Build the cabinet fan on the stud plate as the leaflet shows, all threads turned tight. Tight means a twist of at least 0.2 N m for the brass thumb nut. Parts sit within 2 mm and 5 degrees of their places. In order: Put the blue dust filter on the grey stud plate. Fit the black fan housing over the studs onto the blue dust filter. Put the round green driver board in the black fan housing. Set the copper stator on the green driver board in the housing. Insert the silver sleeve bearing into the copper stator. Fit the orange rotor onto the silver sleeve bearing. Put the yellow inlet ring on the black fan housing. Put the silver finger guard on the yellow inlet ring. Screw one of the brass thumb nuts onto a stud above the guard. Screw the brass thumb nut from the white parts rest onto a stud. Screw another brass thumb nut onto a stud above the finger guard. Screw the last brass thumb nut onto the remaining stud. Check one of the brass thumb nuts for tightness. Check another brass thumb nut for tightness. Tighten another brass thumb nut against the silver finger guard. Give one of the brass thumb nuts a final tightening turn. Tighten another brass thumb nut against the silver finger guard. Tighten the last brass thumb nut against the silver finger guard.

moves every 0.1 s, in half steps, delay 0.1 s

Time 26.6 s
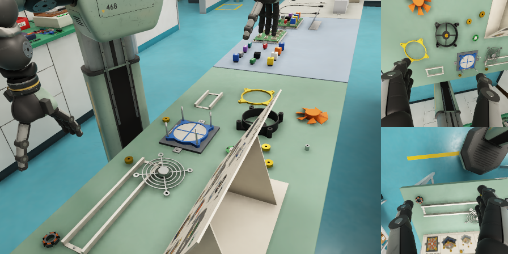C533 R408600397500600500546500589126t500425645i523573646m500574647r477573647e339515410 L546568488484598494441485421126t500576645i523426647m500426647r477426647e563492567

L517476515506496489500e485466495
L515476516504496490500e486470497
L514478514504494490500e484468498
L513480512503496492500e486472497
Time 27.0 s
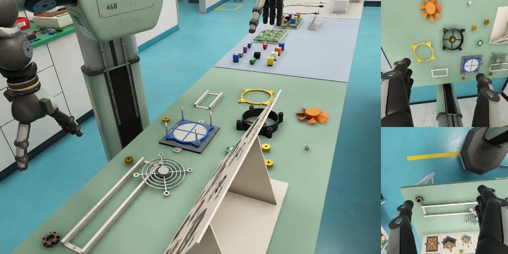C533 R408600397500600500546500589126t500425645i523573646m500574647r477573647e339515410 L550563491492600497443493418126t500576645i523426647m500426647r477426647e559485567

L512482513503496492500e488478498
L512484513503496492500e488480498
L508486510502496495500e490484497
R499498503 L506488509501498497500e492488497
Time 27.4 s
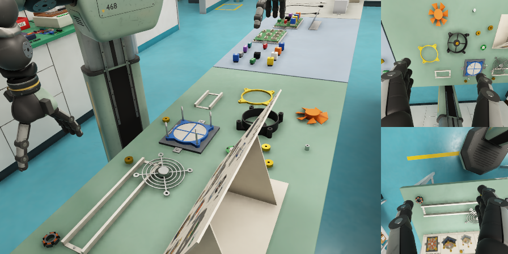C533 R408600397500600500546500589126t500425645i523573646m500574647r477573647e339515410 L553559493498600499445498416126t500576645i523426647m500426647r477426647e556480568

L506492509501498497500e493490499
L504494505501498497500
L501496504
hold
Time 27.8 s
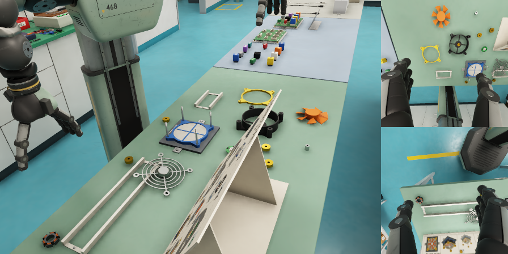C533 R408600397500600500546500589126t500425645i523573646m500574647r477573647e339515410 L555558494500600500446500416126t500576645i523426647m500426647r477426647e555477568

hold
L499498503
hold
hold
L498498505
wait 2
L499498503
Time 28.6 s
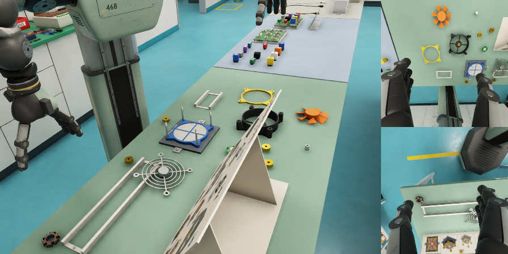C533 R408600397500600500546500589126t500425645i523573646m500574647r477573647e339515410 L554557494500600500446500416126t500576645i523426647m500426647r477426647e555477569

hold
L497502499
L496512489
L493528477
L491558463
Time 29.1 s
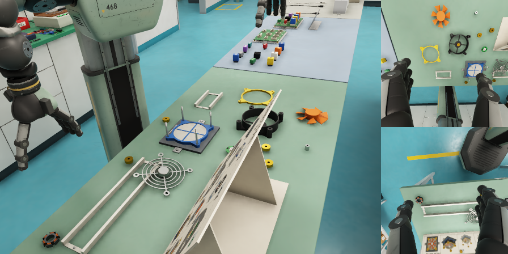C533 R408600398500600500546500589126t500425645i523573646m500574647r477573647e339515410 L554559492500600500446500416126t500576645i523426647m500426647r477426647e555478567

L489582453499500498500
L488592449
L488592449
L487594451500498500500e522546426
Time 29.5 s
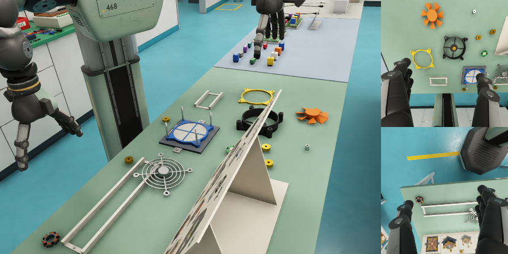C533 R408600397500600500546500589126t500425645i523573646m500574647r477573647e339515410 L551577482500600500446500416126t500576645i523426647m500426647r477426647e559481555

L489592457e522556431
L491592463e522566442
L493590473e517562450
L494584481
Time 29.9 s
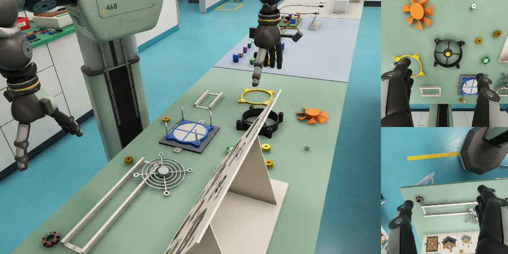C533 R408600397500600500546500589126t500425645i523573646m500574647r477573647e339515410 L549597472500600501446501416126t500576645i523426647m500426647r477426647e563493540

L497578486
L499576492499500498500e511562474
L499568496e510560481
L500558500
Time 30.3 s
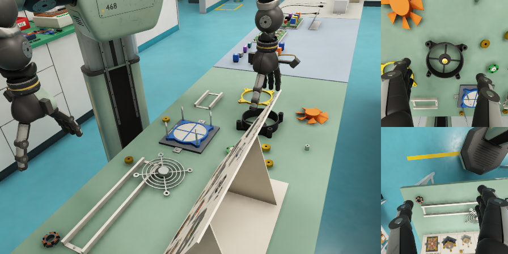C533 R408600397500600500546500589126t500425645i523573646m500574647r477573647e339515410 L548615469500600501446501416126t500576645i523426647m500426647r477426647e565504532

L501540502
L499518503
hold
hold
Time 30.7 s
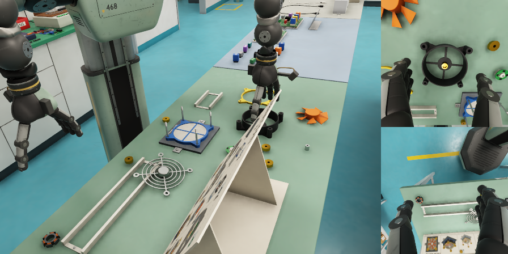C533 R408600397500600500546500589126t500425645i523573646m500574647r477573647e339515410 L548622468500600501446500416126t500576645i523426647m500426647r477426647e566511530

hold
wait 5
L498516505
L495534509500502500500
L495544509
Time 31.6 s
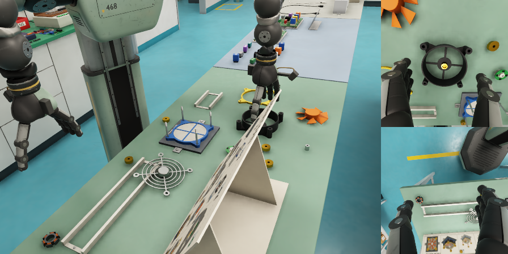C533 R408600397500600500546500589126t500425645i523573646m500574647r477573647e339515410 L548623469500600500446500416126t500576645i523426647m500426647r477426647e566512530

L498544505
L500536504497500499500
L500524504
L499512503e503514501
